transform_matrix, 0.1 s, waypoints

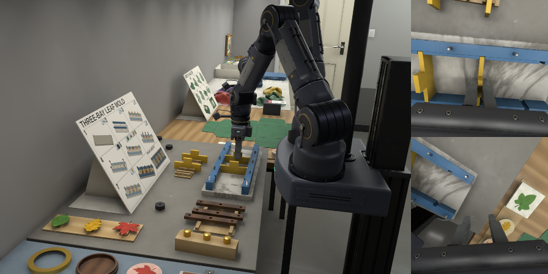R 319 -322 132, 0 0 -100, 57 -82 0, 34. L 314 -116 54, 0 1 -100, -2 -100 -1, 7. Base. Camera 191 1263 570, 17 -94 -31, -98 -19 3
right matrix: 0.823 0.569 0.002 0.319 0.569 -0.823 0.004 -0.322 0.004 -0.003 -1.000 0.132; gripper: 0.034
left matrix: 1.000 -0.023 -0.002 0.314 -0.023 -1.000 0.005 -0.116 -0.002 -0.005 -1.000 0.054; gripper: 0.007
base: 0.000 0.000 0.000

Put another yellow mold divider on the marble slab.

right matrix: 0.823 0.569 0.002 0.320 0.569 -0.823 0.005 -0.322 0.004 -0.003 -1.000 0.132
left gripper: 0.016
